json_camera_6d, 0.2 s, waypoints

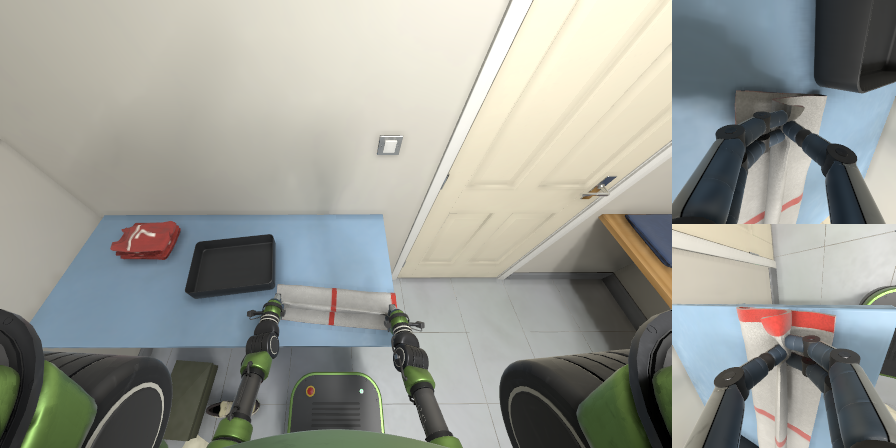R 205 346 926, -1 14 99, 3 99 -14, 0, tips 0 -5 145, 12 9 145, -12 8 147. L -220 313 949, -5 10 99, 6 -99 10, 0, tips 0 7 145, 12 -5 146, -12 -5 147. Base. Head 0 54. Camera 1820, 0 -59 -81
{"right": {"position": [0.205, 0.346, 0.926], "rotation": [0.999, -0.029, 0.019, 0.031, 0.989, -0.142], "gripper": 0.000, "thumb": [0.000, -0.005, 0.145], "index": [0.012, 0.009, 0.145], "middle": [-0.012, 0.008, 0.147]}, "left": {"position": [-0.220, 0.313, 0.949], "rotation": [-0.997, -0.064, -0.040, 0.060, -0.993, 0.104], "gripper": 0.000, "thumb": [0.000, 0.007, 0.145], "index": [0.012, -0.005, 0.146], "middle": [-0.012, -0.005, 0.147]}, "base": [0.000, 0.000, 0.000], "head": [0.001, 0.943]}

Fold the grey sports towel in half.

{"right": {"position": [0.205, 0.345, 0.924], "rotation": [0.999, -0.038, -0.013, 0.038, 0.999, 0.013], "gripper": 0.000, "thumb": [0.000, 0.023, 0.126], "index": [0.012, -0.010, 0.135], "middle": [-0.012, -0.017, 0.133]}, "left": {"position": [-0.220, 0.312, 0.948], "rotation": [-0.996, -0.059, -0.069, 0.062, -0.997, -0.051], "gripper": 0.000, "thumb": [0.000, -0.023, 0.126], "index": [0.012, 0.017, 0.133], "middle": [-0.012, 0.019, 0.133]}, "base": [0.000, 0.000, 0.000], "head": [0.001, 0.943]}
